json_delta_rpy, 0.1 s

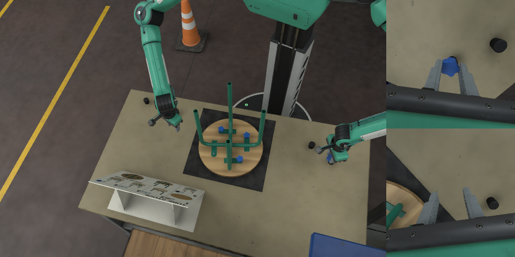R 515 -284 116, -1 1 -100, -14 -99 0, 43. L 287 395 90, -1 -1 -100, -76 -65 1, 28. Base. Camera 1001 336 1431, -35 -35 -87, -55 83 -12

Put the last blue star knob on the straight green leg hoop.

{"left": {"position": {"x": 17.0, "y": -17.2, "z": 7.1}, "rotation": {"roll": -0.2, "pitch": 0.2, "yaw": -4.3}, "grip": 0.17}}
